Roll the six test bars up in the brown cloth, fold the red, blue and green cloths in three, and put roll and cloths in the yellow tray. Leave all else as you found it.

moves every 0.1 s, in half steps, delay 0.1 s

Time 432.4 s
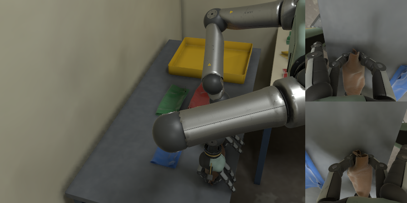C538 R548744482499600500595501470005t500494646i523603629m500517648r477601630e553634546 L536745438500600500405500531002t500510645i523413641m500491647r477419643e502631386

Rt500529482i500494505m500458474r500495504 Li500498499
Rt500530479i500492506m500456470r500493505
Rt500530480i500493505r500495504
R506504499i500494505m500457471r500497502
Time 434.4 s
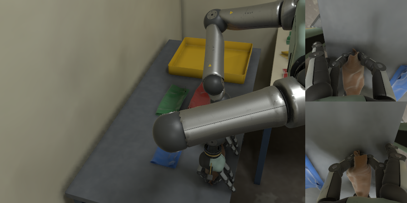C538 R549744482499600500595501470001t500496644i523577645m500515646r477584643e553635545 L536745438500600500405500531002t500510645i523413641m500491647r477422645e502631386

hold
hold
hold
R507504497
hold
hold
R507504497 L502504502
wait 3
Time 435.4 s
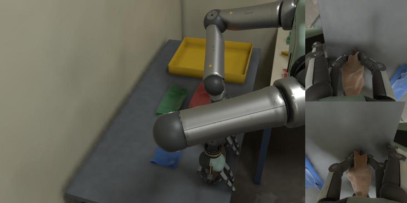C538 R550744481499600500595501470001t500496645i523577645m500515646r477584643e553635545 L536745438500600500405500531002t500510645i523413641m500491647r477422645e502631386

R504498499 L504498503
R504492499 L504492503
R504484499 L502484502
R504476499 L502476500
R504472499 L504472501
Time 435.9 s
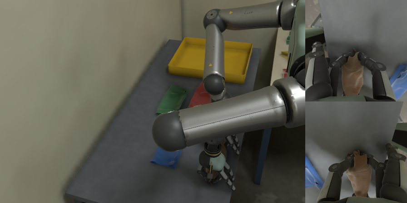C538 R550742481500600500595500470001t500496645i523577645m500515646r477584643e553634545 L536743438500600500405500531002t500510645i523413641m500491647r477422645e502630386

R502474500 L502474500
R500478500 L502478500
R502484500 L502484500
R502490500
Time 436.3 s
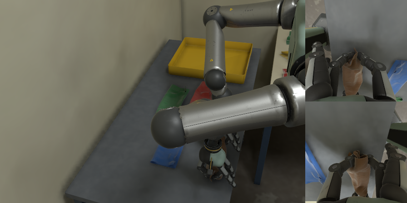C538 R550737481500600500595500470001t500496645i523577645m500515646r477584643e552631546 L536738438500600500405500531002t500510645i523413641m500491647r477422645e502627386

hold
hold
hold
hold
hold
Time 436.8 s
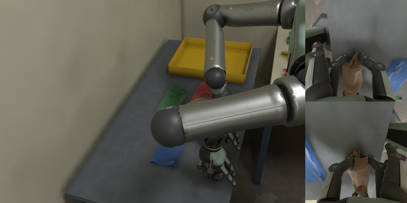C538 R550737481500600500595500470001t500496645i523577645m500515646r477584643e552631546 L536737438500600500405500531002t500510645i523413641m500491647r477422645e502627386

R504500501
hold
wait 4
R502502498 L502502500
R502508498 L502506500
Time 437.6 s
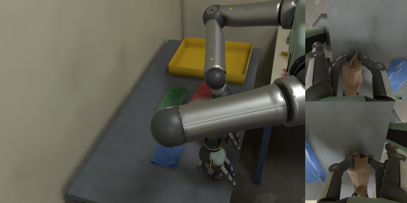C538 R550737481500600500595500470001t500496645i523577645m500515646r477584643e552631546 L536737438500600500405500531002t500510645i523413641m500491647r477422645e502627386

R502514500 L502512500
R502516502 L502516500
R500518500 L502520500
R500518500 L502520500
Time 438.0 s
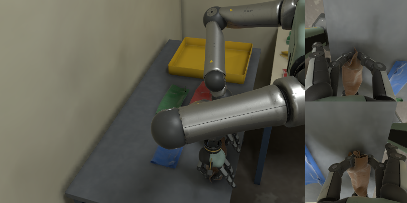C538 R550741481500600500595500470001t500496645i523577645m500515646r477584643e553634545 L536741438500600500405500531002t500510645i523413641m500491647r477422645e502630386

R502514500 L502514500
R502510500 L502510500
R502506500
hold
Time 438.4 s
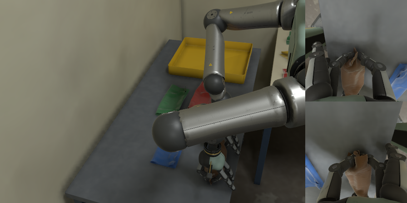C538 R550744481500600500595500470001t500496644i523577645m500515646r477584643e553635545 L536744438500600500405500531002t500510645i523413641m500491647r477422645e502631386

hold
Lt500469481m500543468
L502500500t500484490i500496497m500528482r500494497
Lt500514500i500489492m500492498r500486492
Lt500532501m500464500r500477485
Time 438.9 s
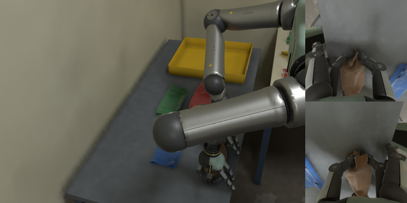C538 R550744481500600500595500470001t500496644i523577645m500515646r477584643e553635545 L536744439500600500405500531007t500515645i523409638m500490645r477414641e502631386

Lt500540499m500458500r500481487
Lt500534499m500463500r500487490
Lt500518498i500496496m500484499
Lt500507499i500496496m500496499
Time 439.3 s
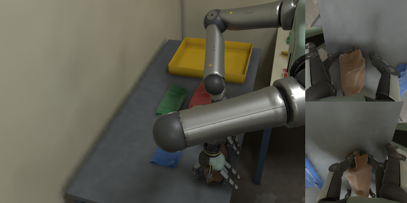C538 R550744481500600500595500470001t500496644i523577645m500515646r477584643e553635545 L536744439500600500405500531080t500548645i523402633m500451647r477398630e502631386

Lm500501500
hold
Lm500501500
hold
Li500496497
hold
L504498501
Li500496496
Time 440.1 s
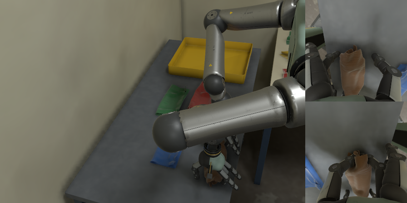C538 R550744481500600500595500470001t500496644i523577645m500515646r477584643e553635545 L536744439500600500405500531080t500550645i523401632m500452646r477397629e502631386

hold
Li500496497
hold
L502500500
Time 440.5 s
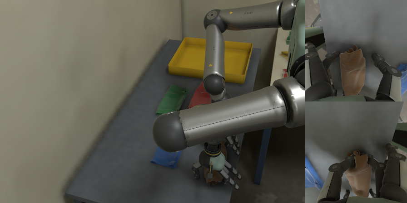C538 R550744481500600500595500470001t500496644i523577645m500515646r477584643e553635545 L536744439500600500405500531080t500550645i523399630m500452646r477397629e502631386

Li500499499
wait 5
L504500499
hold
hold
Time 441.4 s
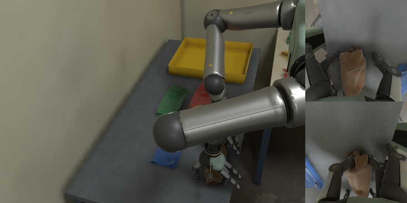C538 R550744481500600500595500470001t500496644i523577645m500515646r477584643e553635545 L537744439500600500405500531080t500550645i523398629m500452646r477397629e503632386

L502498500
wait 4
L506500501
L510500502
L514500502
L513502504
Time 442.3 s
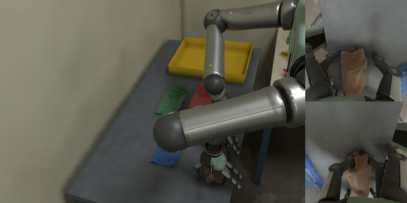C538 R550744481500600500595500470001t500496644i523577645m500515646r477584643e553635545 L538744439500600500405500531080t500550645i523398629m500452646r477397629e503632387

L511502506
L509502508
hold
hold
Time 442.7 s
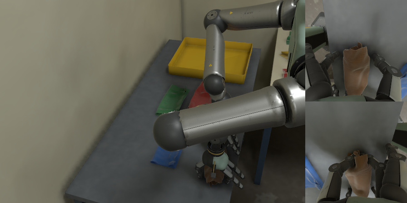C538 R550744481500600500595500470001t500496644i523577645m500515646r477584643e553635545 L540745440500600500405500531080t500550645i523398629m500452646r477397629e503633389

hold
Lt500497500m500504500
Lt500495500m500506500
hold
Lm500506500
Lt500498500m500506500
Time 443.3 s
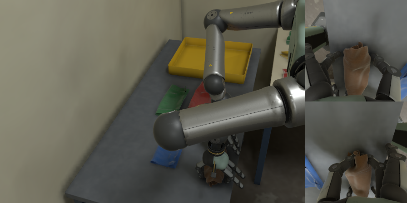C538 R550744481500600500595500470001t500496644i523577645m500515646r477584643e553635545 L540745440500600500405500531071t500545645i523398629m500456646r477397629e503633389

Lt500498500
Lt500497500m500506501
Lt500495500
Lt500495500m500505501
Lt500495500m500505500
Lt500495500m500505500
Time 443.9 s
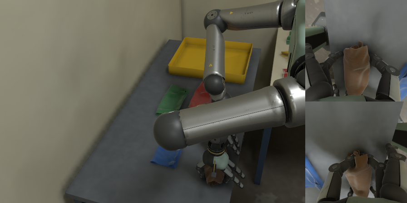C538 R550744481500600500595500470001t500496644i523577645m500515646r477584643e553635545 L540745440501600500405501531062t500540645i523398629m500460647r477397629e503633389

Lt500495500m500505500
Lt500495500m500505500
Lt500495500
Lt500495500m500505500
Lt500495500m500505500
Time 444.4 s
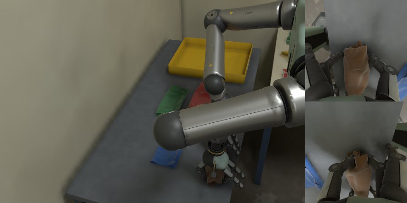C538 R550744481500600500595500470001t500496644i523577645m500515646r477584643e553635545 L540745440500600500405500531050t500533645i523398629m500465646r477397629e503633389

Lt500495500
Lt500495500m500505500
Lt500495500m500505500
Lt500495500m500505500
Lt500495500m500505500
Lt500494500m500505500
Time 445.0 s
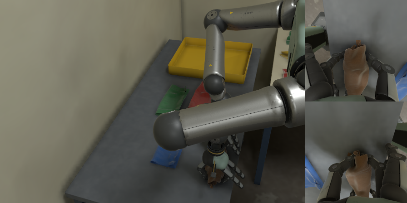C538 R550744481500600500595500470001t500496644i523577645m500515646r477584643e553635545 L539745440500600500405500530041t500528645i523398629m500469646r477397629e503633389

Lm500505500
Lt500494500m500505500
Lt500494499m500505500
Lt500494499m500505500
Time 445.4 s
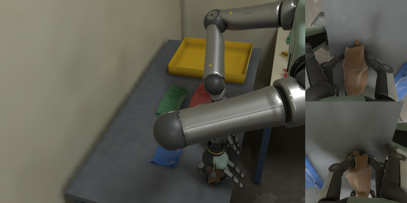C538 R550744481500600500595500470001t500496644i523577645m500515646r477584643e553635545 L539745440500600500405500530035t500525646i523398629m500473647r477397629e503633389

Lt500494499m500505500
Lt500494500m500505500
Lm500505500
Lt500494500m500506500
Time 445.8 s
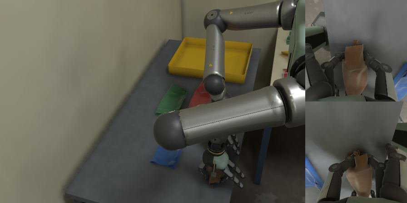C538 R550744481500600500595500470001t500496645i523577645m500515646r477584643e553635545 L539745440500600500405500531030t500522646i523398629m500474647r477397629e503633389

Lt500493499
Lt500493499m500506499
Lt500493499m500507499
Lt500493499
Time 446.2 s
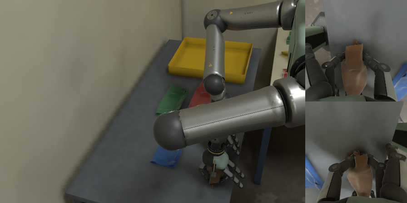C538 R550744481500600500595500470001t500496645i523577645m500515646r477584643e553635545 L539745440500600500405500531023t500518646i523398629m500478647r477397629e503633389

Lt500493499
Lm500506499
Lt500493499
Lt500498499
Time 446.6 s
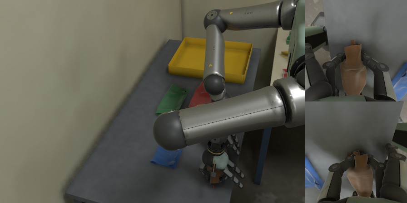C538 R550744481500600500595500470001t500496645i523577645m500515646r477584643e553635545 L539745440500600500405500531018t500515646i523398629m500479647r477397629e503633389

Lt500493497m500510497r500501501
Lt500482491i500505504m500526488r500505504
Lt500472484i500506505m500539477r500506505
Lt500472484i500506505m500537476r500506505
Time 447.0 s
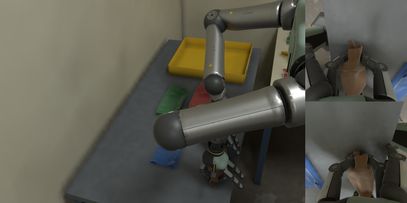C538 R550744481500600500595500470001t500496644i523577645m500515646r477584643e553635545 L539745440500600500405500531000t500508642i523401632m500490643r477401632e503634389

Li500506505m500533479r500506505
Li500506505r500506505
Li500507505r500507505
Li500507504r500507504
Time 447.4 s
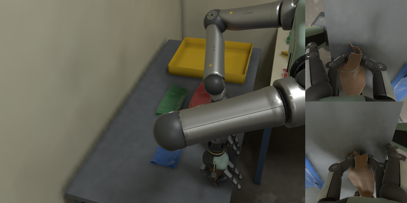C538 R550744481500600500595500470001t500496645i523577645m500515646r477584643e553635545 L540745440500600500405500531000t500507642i523409639m500490643r477409638e503633389

Li500504503r500507504
Li500505503r500507504
Li500506503r500507504
Li500502501r500507504
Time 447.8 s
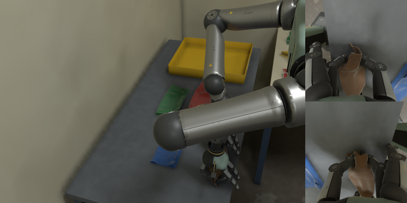C538 R550744481500600500595500470001t500496645i523577645m500515646r477584643e553635545 L540745440500600500405500531000t500507642i523415642m500490643r477416642e503633389

Li500502501r500506503
L502500502i500503502
Li500503502
Li500502501
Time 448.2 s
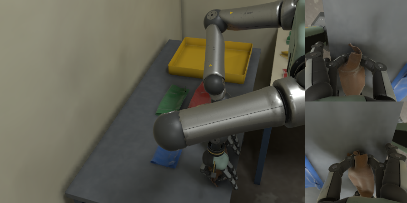C538 R550744481500600500595500470001t500496645i523577645m500515646r477584643e553635545 L539745440500600500405500531000t500507642i523418644m500490643r477421645e503634389

Lr500501500
Li500499499
Li500501500
hold
Li500502501
Li500503501
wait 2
L500498502
hold
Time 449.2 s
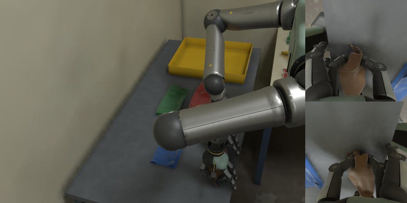C538 R550744481500600500595500470001t500496645i523577645m500515646r477585643e553635545 L539745440500600500405500531000t500507642i523422645m500490643r477422645e503633389

hold
L502500500
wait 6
R502494498 L502494502
R502490498e496490499 L500488502
R500484500e494484497 L500482502500498500500
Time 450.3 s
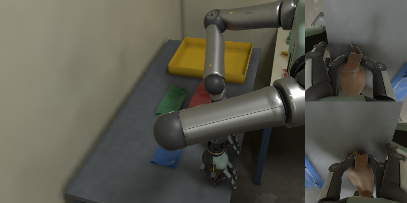C538 R550743481500600500595500470001t500496645i523577645m500515646r477585643e553634545 L539744441500600500405500531000t500507642i523422645m500490643r477422645e503633389

R502478500500498500500 L500476500
R502476500 L498472500e497476504
R502476500 L498474502500498502500
R502476500500498500500 L500474502
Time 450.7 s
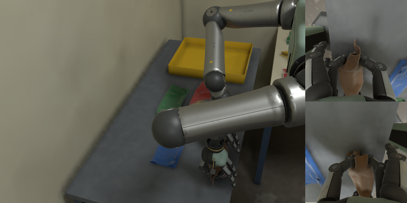C538 R550739481500600500596500471001t500496645i523577645m500515646r477585643e552631546 L538740441500600500404500530000t500507642i523422645m500490643r477422645e502629390

R502478500 L500474500500498500500
R502482500 L500478500
R502486500 L500484500
L500490500
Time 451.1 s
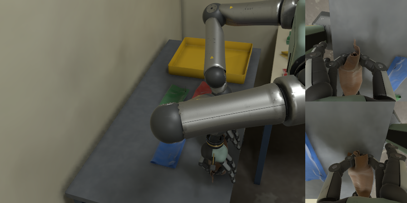C538 R550735481500600500596500472001t500496645i523577645m500515646r477585643e552629546 L538735441500600500404500528000t500507642i523422645m500490643r477422645e501626389

R502496500
hold
hold
hold
R498490502 L497490504
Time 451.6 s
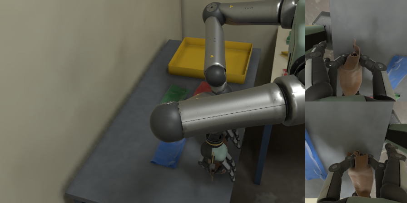C538 R550735481500600500596500472001t500496645i523577645m500515646r477585643e552628546 L538735441500600500404500528000t500507642i523422645m500490643r477422645e501626389

R491482507 L493482507
R484472511 L486472512
R479464515 L479466515
R477460514 L477462516
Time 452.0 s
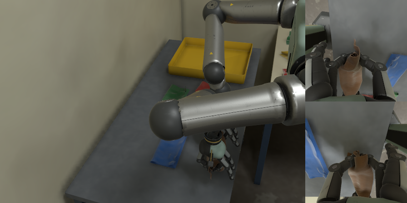C538 R547731483500600500596500472001t500496645i523577645m500515646r477585643e553624548 L535731443500600500404500528000t500507642i523422645m500490643r477422645e501622389

R477462514 L477460516
R477462516 L477460516
R477462516 L477462516
R479462515 L479464515
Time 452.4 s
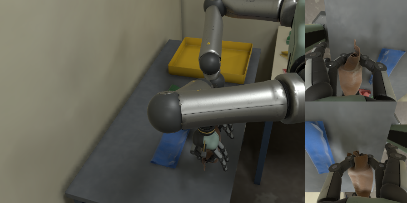C538 R541722487500600500596500472001t500496645i523577645m500515646r477585643e554618552 L529722447500600500404500528000t500507642i523422645m500490643r477422645e501616389

R477462514 L479462515
R482468511 L484468513
R488478508 L488478510
R495488503 L495488505
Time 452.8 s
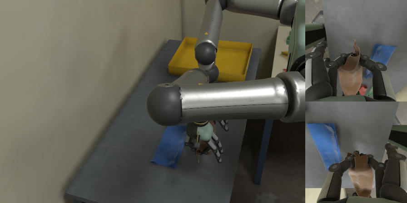C538 R537716490500600500596500471001t500496645i523577645m500515646r477585643e555613554 L525716449500600500404500528000t500507642i523422645m500490643r477422645e501611389

hold
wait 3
L502498498
hold
hold
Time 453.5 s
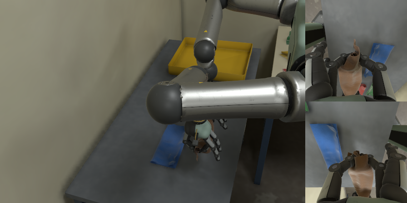C538 R536715490500600500596500471001t500496645i523577645m500515646r477585643e555613554 L524715450500600500404500528000t500507642i523422645m500490643r477422645e501611389

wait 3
B501500499
B501499498
B502499497
B502499496
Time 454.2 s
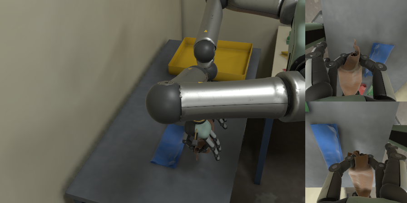C538 R536715491500600500596500471001t500496645i523577645m500515646r477585642e556613554 L524715451500600500404500529000t500507642i523422645m500490643r477422645e500611390

L504498501 B503499495
B503498495
B503498495
B503498495
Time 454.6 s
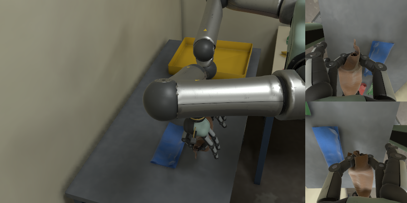C538 R536715493500600500595500469001t500496645i523577645m500515646r477585642e556613556 L523715453500600500405500530000t500507642i523422645m500490643r477422645e498611393

B503498494
B504498493
B504498492
B505498492
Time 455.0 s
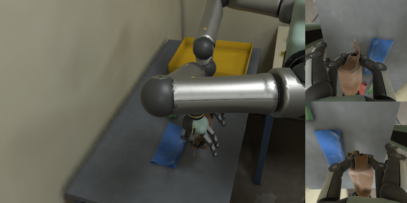C538 R536715497500600500595500467001t500496645i523577645m500515646r477585642e557613559 L522715457500600500405500533000t500507642i523422645m500490643r477422645e496611396

B505498492
B505497492
B504497492
B504497492
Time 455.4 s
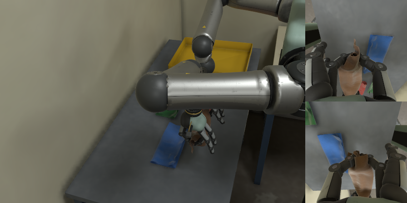C538 R536715501500600500594500465001t500496645i523577645m500515646r477585642e559613562 L521715461500600500406500535000t500507642i523422645m500490643r477422645e494611401

B505498492
B505498492
B505497491
B504497492
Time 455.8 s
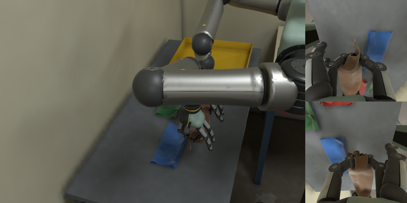C538 R535715504500600500593500463001t500496645i523577645m500515646r477585642e560613566 L520715465500600500407500537000t500507642i523422645m500490643r477422645e491611406

B504498492
B504498492
B505498493
B504498494
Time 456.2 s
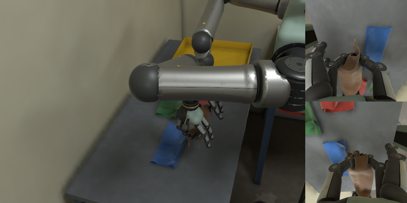C538 R536715508500600500592500461001t500496645i523577645m500515646r477585642e562613569 L519715469500600500408500539000t500507642i523422645m500490643r477422645e489611411

B504498494
B503498494
B503498494
B503498495
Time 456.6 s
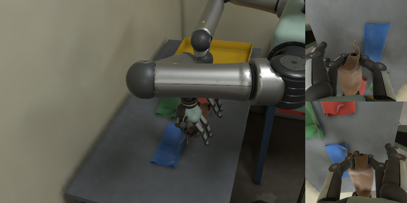C538 R536715510500600500591500459001t500496645i523577645m500515646r477585642e563613571 L519715472500600500409500541000t500507642i523422645m500490643r477422645e487611415

B502499496
B502499497
B502499497
hold
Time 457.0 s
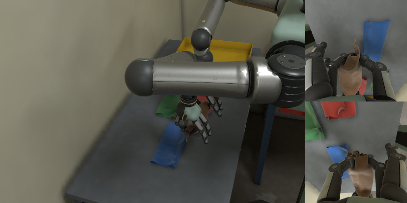C538 R536715512500600500591500458001t500496645i523577645m500515646r477586642e563613572 L518715474500600500409500542000t500507642i523422645m500490643r477422645e486611417

B500500499
hold
hold
B501500499
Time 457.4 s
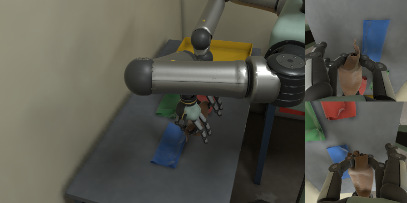C538 R536715512500600500591500458001t500496645i523577645m500515646r477586642e564613573 L518715474500600500409500542000t500507642i523422645m500490643r477422645e486611417

B501499498
B501499497
B502499497
B503499496
